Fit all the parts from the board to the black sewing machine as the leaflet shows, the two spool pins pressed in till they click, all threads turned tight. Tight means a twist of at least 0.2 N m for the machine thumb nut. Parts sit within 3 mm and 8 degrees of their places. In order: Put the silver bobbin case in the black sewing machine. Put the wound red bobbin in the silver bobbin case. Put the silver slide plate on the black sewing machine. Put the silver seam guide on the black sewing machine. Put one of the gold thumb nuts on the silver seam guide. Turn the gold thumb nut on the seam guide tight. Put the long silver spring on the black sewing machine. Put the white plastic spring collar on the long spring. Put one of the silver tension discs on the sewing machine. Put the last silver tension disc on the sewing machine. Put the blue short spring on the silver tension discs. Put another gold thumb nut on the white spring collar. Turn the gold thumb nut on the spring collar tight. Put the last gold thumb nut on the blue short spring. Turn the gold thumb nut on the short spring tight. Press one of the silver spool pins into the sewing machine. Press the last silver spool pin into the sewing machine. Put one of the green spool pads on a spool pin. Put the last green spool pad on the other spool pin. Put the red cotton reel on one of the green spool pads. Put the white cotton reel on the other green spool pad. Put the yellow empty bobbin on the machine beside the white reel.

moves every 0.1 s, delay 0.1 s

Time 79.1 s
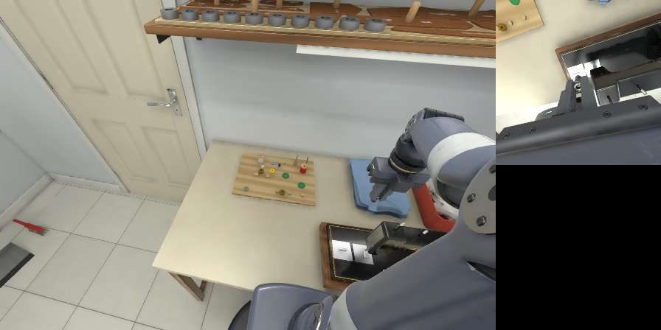C548 R590618327500600500598500482011e549525261

R516478466500499500500
R512488475
R509496484
R506499491
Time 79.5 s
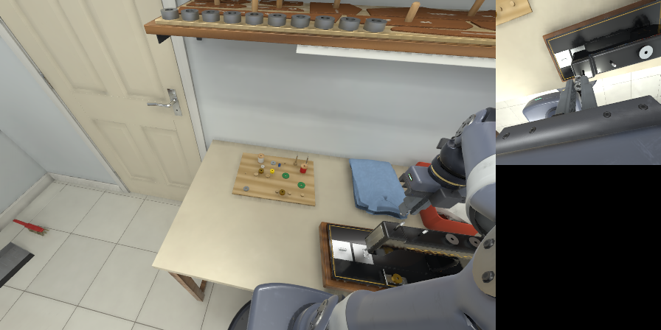C548 R596609313499600501599501484011e543525252

R503499496
hold
hold
hold
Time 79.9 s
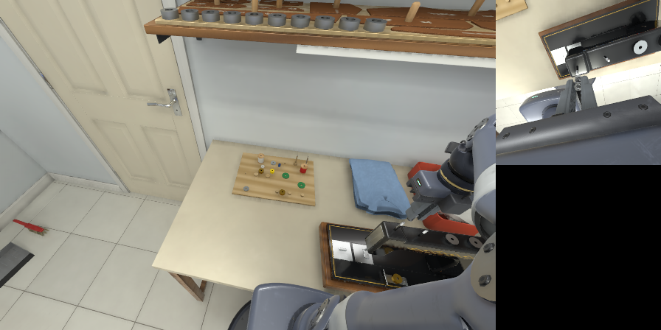C548 R598609310500600500599500484011e542525252

R500500500
hold
R499501501
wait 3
R499505500499499500500
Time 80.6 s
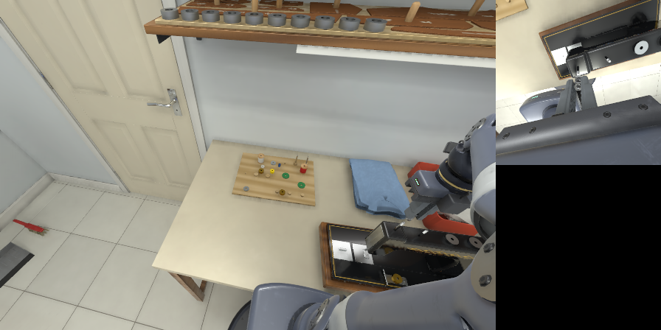C548 R597609311500600500599500484011e543525252

R499510500
R499510500
R500507500
R500505500
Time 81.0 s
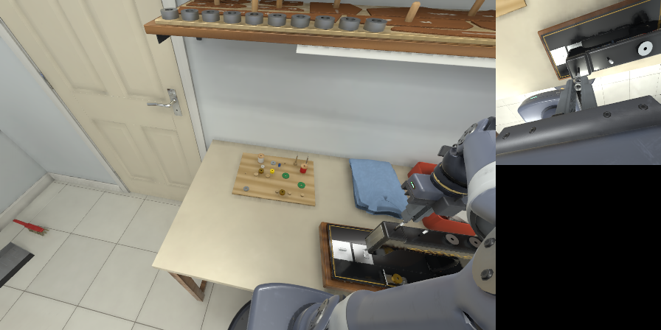C548 R597613311500600499599500485011e543525253

R501505500
R501508500
R500512500
R500516500
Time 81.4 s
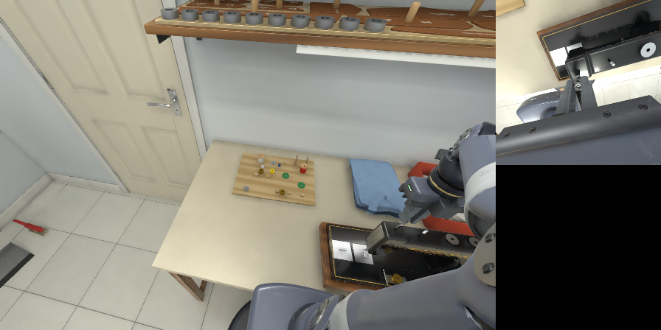C548 R597616311500600499599500484011e545525254

R500517500
R500517500
R500515500
R500509500
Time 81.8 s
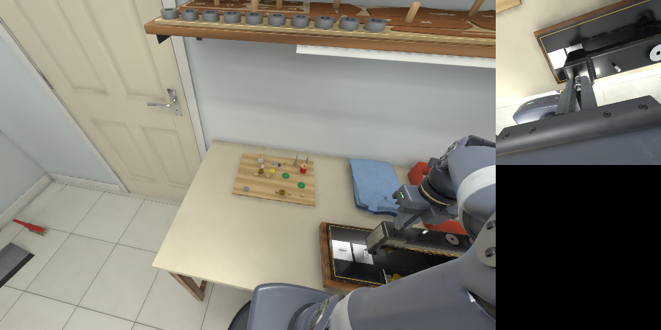C548 R597623311500600499599500484011e547525257

hold
R500501500
hold
R500501500500500500509
hold
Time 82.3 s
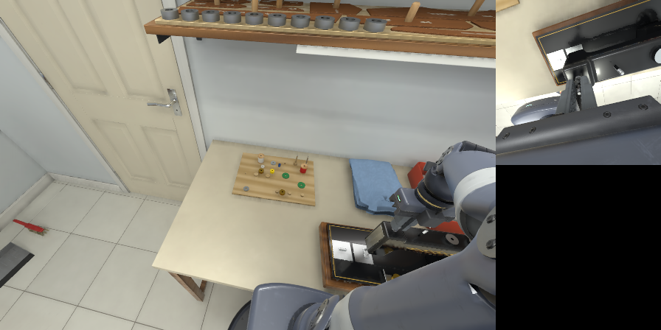C548 R597625311500600499599500484011e547525257

hold
hold
R500498500
R500488500
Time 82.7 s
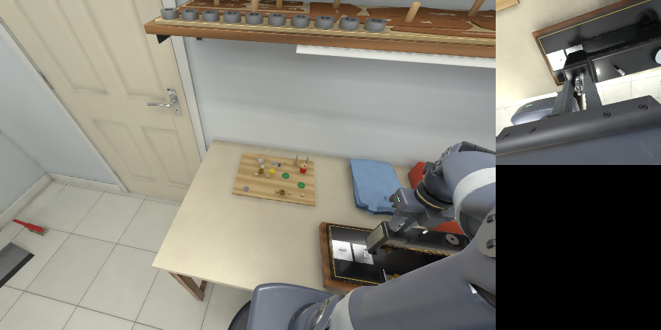C548 R597625311500600499599500484020e547525257

R499479503
R491482517
R482494532500500500510
R474507541
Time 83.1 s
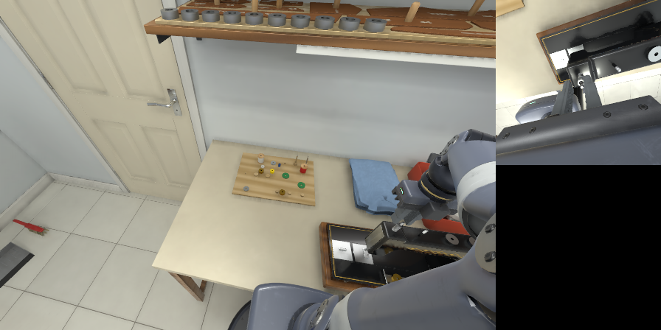C548 R594619316500600499599500484020e547525257

R469515541
R468519539
R469521539
R470522539
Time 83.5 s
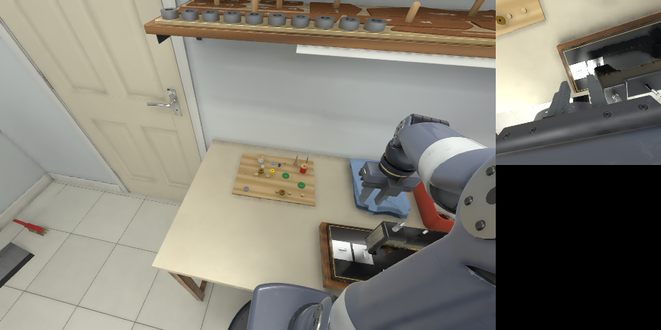C548 R581625333500600499599500484030e550526268

R470523540
R471524540
R470525540
R471524539
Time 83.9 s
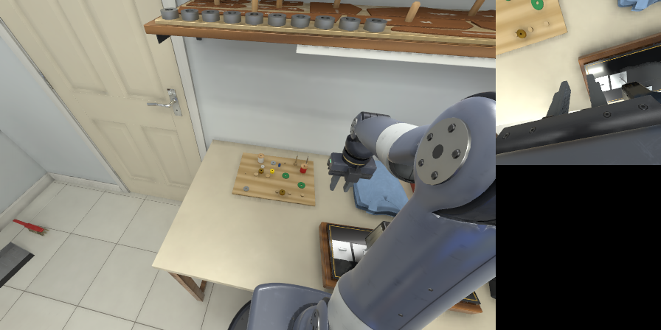C548 R570634348500600498599500484030e551529280

R472523539
R472523540501500500500
R472523539
R471524539
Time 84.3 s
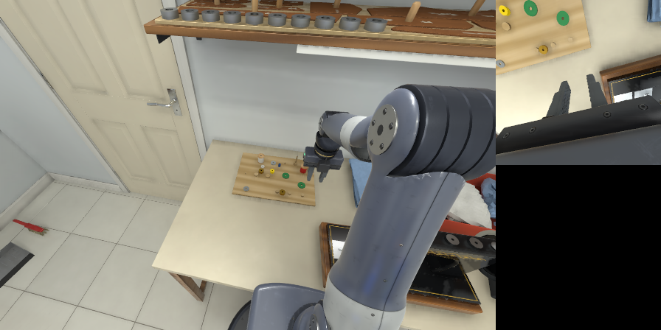C548 R557644365500600498599499484030e549536297

R471524539
R472523539
R472524539
R472523538
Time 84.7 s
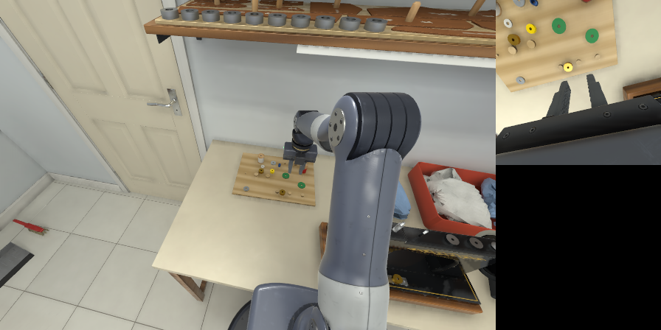C548 R544655382500600498599499484030e544548313

R471523539
R472523539
R472523539
R473522538
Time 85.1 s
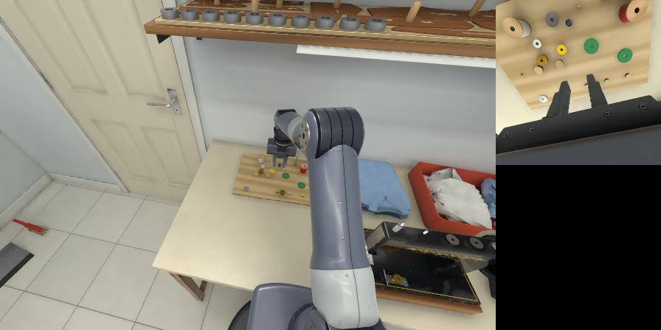C548 R531665399500600498599499484030e538564327

R474521536
R479517528
R485512520
R493505511
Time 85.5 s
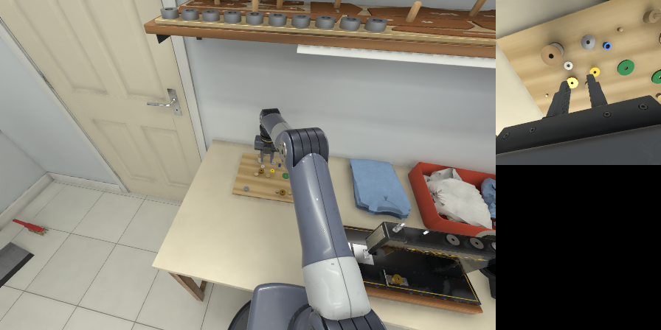C548 R520674414500600498599499484030e532584337

hold
hold
R501499499501500500500
hold
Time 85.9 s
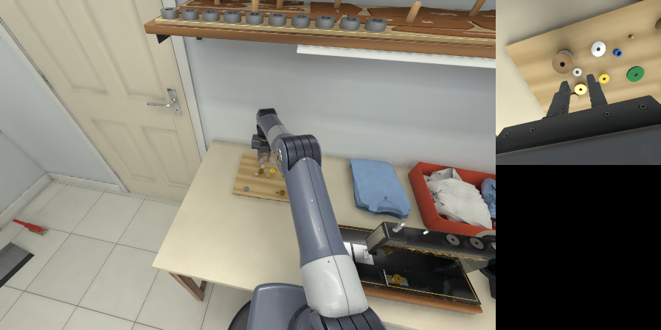C548 R518676417500600499599500485030e531589339

hold
hold
hold
R501498498
hold
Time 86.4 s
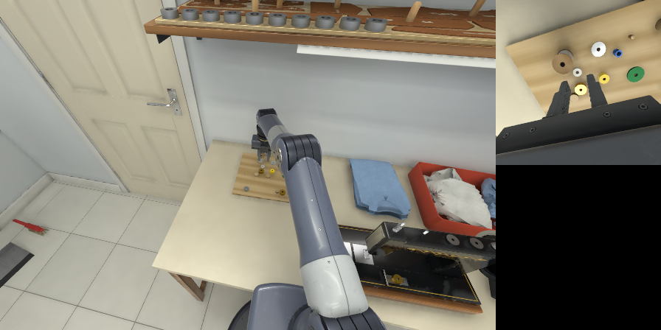C548 R518676417500600499599500485030e531588339

hold
hold
R500508499
R500517499501501501500
R500521499
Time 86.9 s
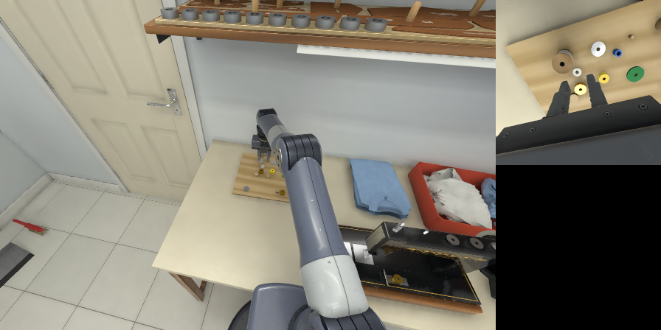C548 R518678417500600499599500484030e531590339

R500517499
R500516499
R500514499
R501508499
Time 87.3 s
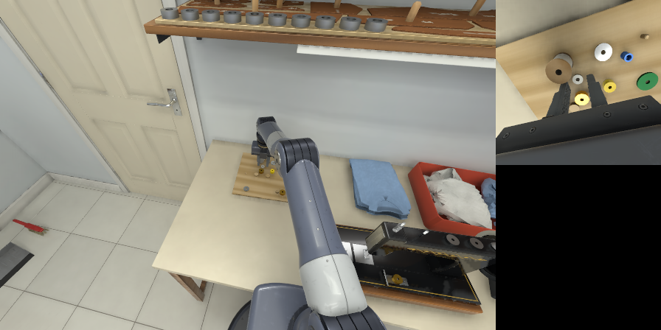C548 R518686417500600500599500484030e531593340

hold
hold
R500499499500500500483
hold
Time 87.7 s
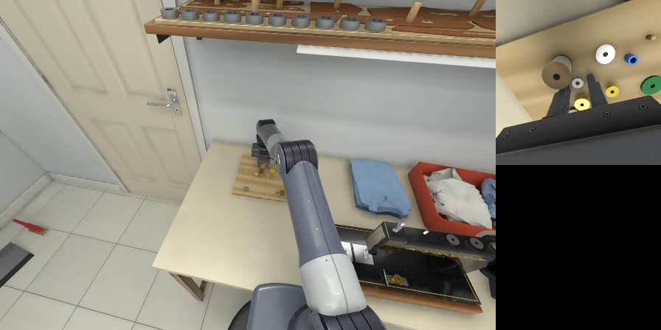C548 R518688417500600500599500484030e531594340

hold
R501499499
R501497499
R502486498
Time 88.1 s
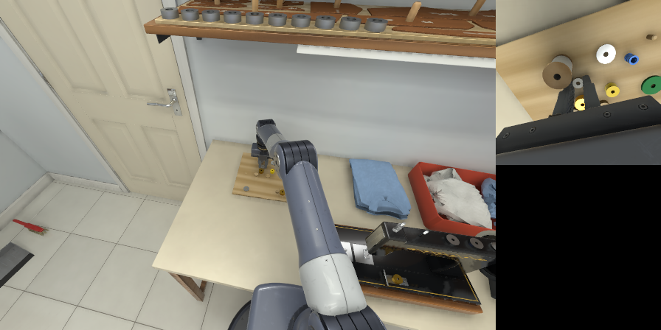C548 R518688417500600500599500484017e531595340

R505475494
R514471480
R524473467
R529472460
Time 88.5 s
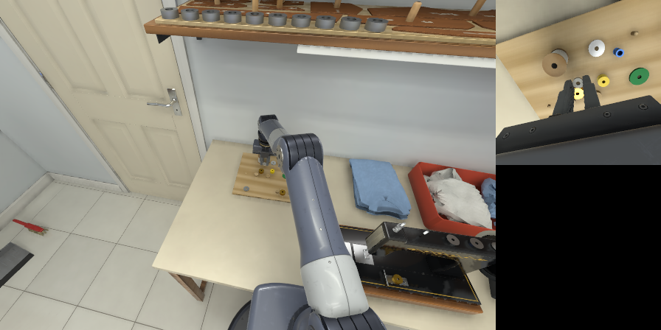C548 R521680414500600500599500484017e532584337

R530473459
R529473459
R530473459
R529473459
